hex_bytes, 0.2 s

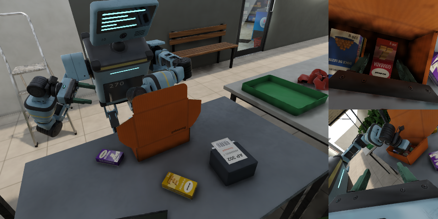R -353 364 724, 95 29 12, 0 37 -93, 76. L -103 548 608, 16 93 -34, -90 0 -44, 76. Base. Camera 572, -3 54 84, 100 6 0

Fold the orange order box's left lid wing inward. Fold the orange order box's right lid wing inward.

85786D81B8067B77CF4F28707C16E98008008004FD800800800
